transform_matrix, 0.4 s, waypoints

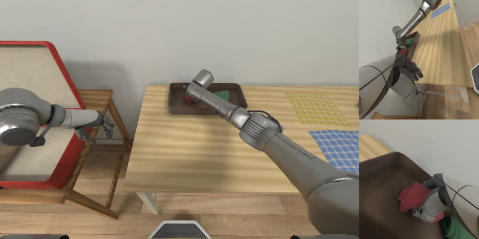R 828 -85 843, 0 0 -100, 100 5 0, 25, tips 16 32 133, 24 72 135, 6 74 135, -11 71 131. L 432 287 1003, 0 0 -100, -56 83 0, 36, tips 14 -24 135, 25 -77 136, 6 -77 135, -12 -77 131. Base. Head 0 50. Camera 132 2 1469, 64 0 -77, 0 -100 0
right matrix: -0.055 0.998 0.001 0.828 0.998 0.055 0.003 -0.085 0.003 0.001 -1.000 0.843; gripper: 0.025; thumb: 0.016 0.032 0.133; index: 0.024 0.072 0.135; middle: 0.006 0.074 0.135; ring: -0.011 0.071 0.131
left matrix: -0.830 -0.558 0.000 0.432 -0.558 0.830 0.003 0.287 -0.001 0.002 -1.000 1.003; gripper: 0.036; thumb: 0.014 -0.024 0.135; index: 0.025 -0.077 0.136; middle: 0.006 -0.077 0.135; ring: -0.012 -0.077 0.131
base: 0.000 0.000 0.000
head: 0.002 0.874

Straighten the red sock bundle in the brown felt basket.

right matrix: -0.054 0.999 -0.002 0.826 0.999 0.054 0.004 -0.085 0.004 -0.002 -1.000 0.842; gripper: 0.005; thumb: 0.016 0.042 0.131; index: 0.024 0.066 0.134; middle: 0.006 0.069 0.134; ring: -0.011 0.068 0.131
left matrix: -0.835 -0.551 0.004 0.432 -0.551 0.835 0.003 0.287 -0.005 0.000 -1.000 1.003; gripper: 0.037; thumb: 0.014 -0.024 0.134
base: -0.001 0.000 0.000
